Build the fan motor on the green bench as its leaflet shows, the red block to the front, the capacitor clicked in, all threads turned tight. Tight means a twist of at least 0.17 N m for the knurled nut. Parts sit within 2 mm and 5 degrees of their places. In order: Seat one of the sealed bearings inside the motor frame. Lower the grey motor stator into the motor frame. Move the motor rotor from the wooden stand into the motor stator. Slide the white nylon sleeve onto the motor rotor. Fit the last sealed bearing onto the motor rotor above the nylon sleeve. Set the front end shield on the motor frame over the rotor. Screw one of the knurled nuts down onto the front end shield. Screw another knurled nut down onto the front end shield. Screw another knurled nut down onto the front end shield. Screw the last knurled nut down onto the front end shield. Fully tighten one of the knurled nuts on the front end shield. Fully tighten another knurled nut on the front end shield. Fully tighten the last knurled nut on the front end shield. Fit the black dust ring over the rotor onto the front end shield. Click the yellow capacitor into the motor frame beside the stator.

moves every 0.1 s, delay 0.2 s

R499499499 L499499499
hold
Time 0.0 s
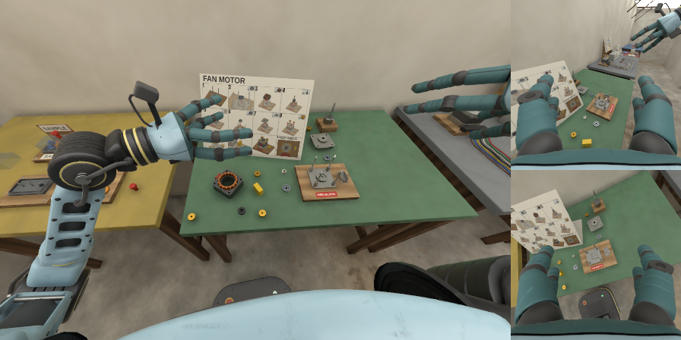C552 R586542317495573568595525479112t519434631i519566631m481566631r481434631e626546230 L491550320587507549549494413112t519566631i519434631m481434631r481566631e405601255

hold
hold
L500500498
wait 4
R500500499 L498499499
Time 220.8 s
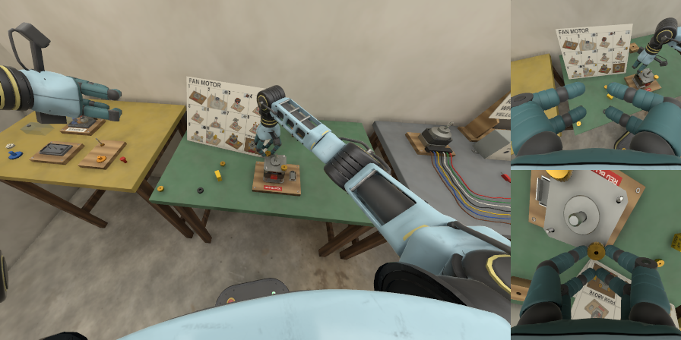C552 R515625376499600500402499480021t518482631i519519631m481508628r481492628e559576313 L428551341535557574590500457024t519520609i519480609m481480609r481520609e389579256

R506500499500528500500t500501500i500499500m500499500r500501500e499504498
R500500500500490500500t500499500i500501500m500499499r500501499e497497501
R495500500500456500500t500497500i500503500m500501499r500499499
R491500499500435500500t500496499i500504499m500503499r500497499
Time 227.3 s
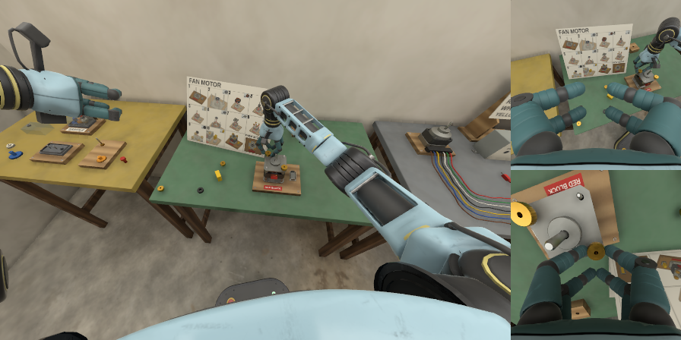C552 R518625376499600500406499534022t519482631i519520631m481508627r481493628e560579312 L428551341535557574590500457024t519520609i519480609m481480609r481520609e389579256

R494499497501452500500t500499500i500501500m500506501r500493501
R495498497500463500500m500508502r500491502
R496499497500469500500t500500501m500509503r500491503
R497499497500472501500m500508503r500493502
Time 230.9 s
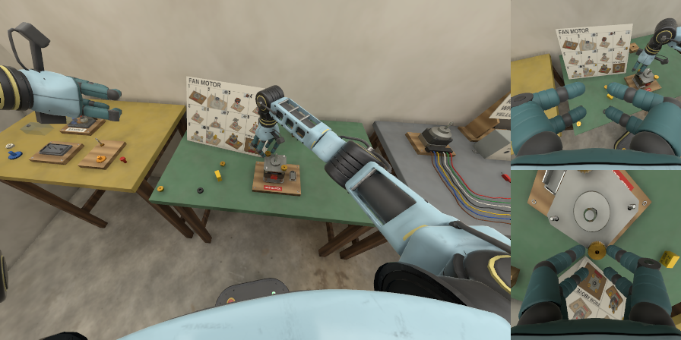C552 R514625376499600500417499444028t519478631i519522631m481520630r481481630e559575313 L428551341535557574590500457024t519520609i519480609m481480609r481520609e389579256

R497500487500423500500t500505500i500496501m500497501r500503501
R499500487500426500500
R501499489501437500500t500502500i500498500m500499500r500501500
R501499494500472500500t500506497i500490496m500490496r500510496
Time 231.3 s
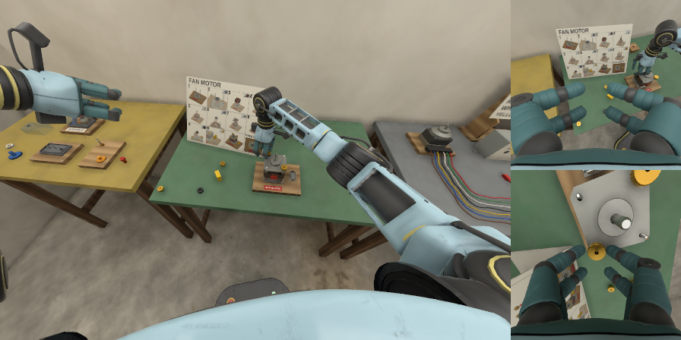C552 R512625373499600500481500402024t519480631i519521631m481519631r481480631e562575313 L428551341535557574590500457024t519520609i519480609m481480609r481520609e389579256

R500499500500510500500t499513495i500480492m500481492r500519492
R501499506500544500500t499514494i500478491m500480491r500521491
R502499509500565500500t500515495i500478491m500484493r500516493
R504499510500576500500t500514495i500479491m500492496r500508496
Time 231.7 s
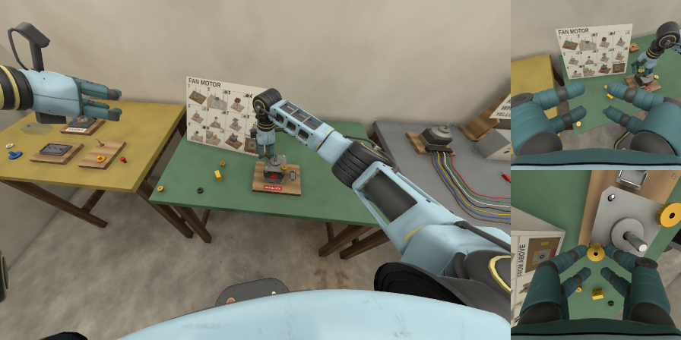C552 R512625371499600500508500400019t519483630i519518631m481508627r481492627e562575313 L428551341535557574590500457024t519520609i519480609m481480609r481520609e388579256

R506499510500580500500t500511496i500482493m500494498r500505498e487501499
R509499509500581500500t500509497i500484494m500497499r500503499e490503498
R511499507500582500500t500507498i500487496m500500501r500500501e493505498
R513499505500582500500t500505499i500489497m500502501r500498501
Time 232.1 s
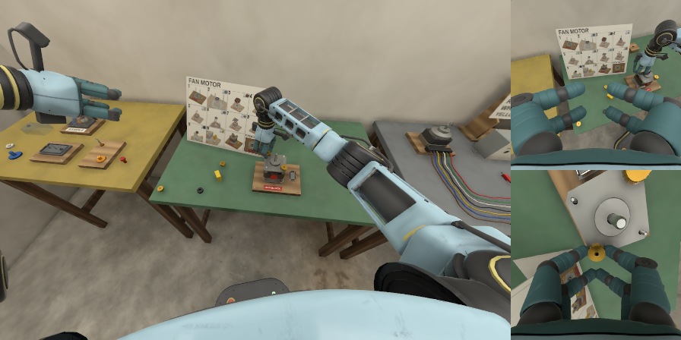C552 R513625374499600500444500417019t519484630i519518631m481506626r481494626e560575313 L428551341535557574590500457024t519520609i519480609m481480609r481520609e389579256

R513499503500581500500t500504499i500491497m500503501r500496501
R513499500500576500500t500503499i500493498m500505502r500495502
R512500498500563500500t500502499i500496498m500503501r500497501
R506500499500528500500t500501500i500499500m500499500r500501500
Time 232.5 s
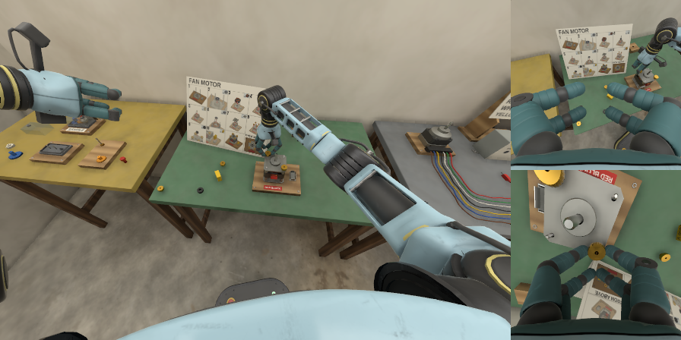C552 R516625376499600500400499501020t519483631i519519631m481508628r481491628e559578312 L428551341535557574590500457024t519520609i519480609m481480609r481520609e389579256

R500499501500490500500t500499500i500501500m500498499r500502499
R495499501500456500500t500498500i500503500m500501499r500500499
R492499500500438500500t500496500i500504500m500503500r500497500
R492499498501441500500
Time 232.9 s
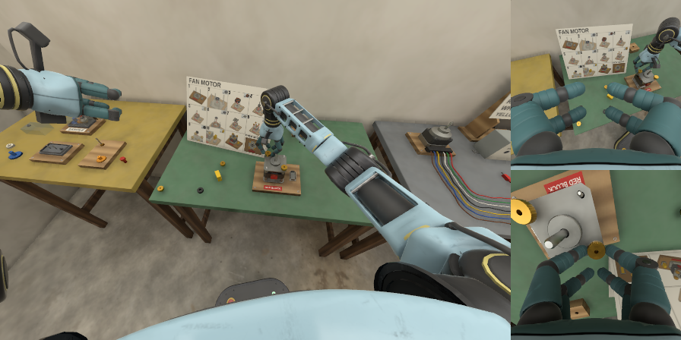C552 R518625376499600500404499528023t519481631i519520631m481509628r481490628e560578312 L428551341535557574590500457024t519520609i519480609m481480609r481520609e389579256

R494499497501453500500t500498500i500501500m500507501r500493501
R495499497500464500500i500499500m500508502r500492502
R496499497500469500500m500508502r500492502
R497500497500471500500m500506502r500494502
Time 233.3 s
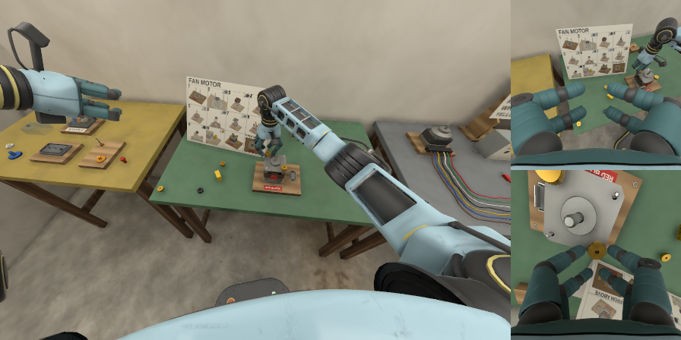C552 R515625376499600500405500469029t519478631i519524631m481514629r481486629e559576313 L428551341535557574590500457024t519520609i519480609m481480609r481520609e389579256

R497500496500470500500m500504501
R496499494500457501500m500503501r500497501
R495499491500441501500e501501500
R495499489501428500500
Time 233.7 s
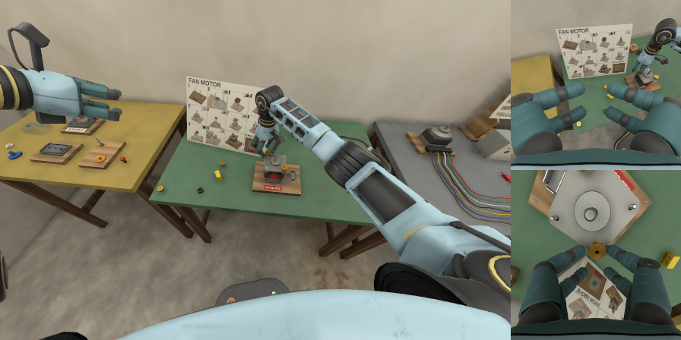C552 R514625376500600500417500444028t519478631i519522631m481520631r481480631e559575313 L428551341535557574590500457024t519520609i519480609m481480609r481520609e389579256

R496499487501423500500
R499499488501430500500
R501500490500442500500
R501500492500461500500
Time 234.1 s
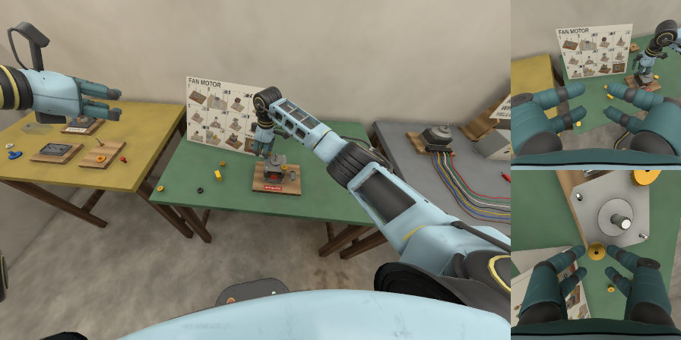C552 R512625373499600500471500404028t519478631i519522631m481522631r481478631e561575313 L428551341535557574590500457024t519520609i519480609m481480609r481520609e389579256

hold
hold
hold
hold
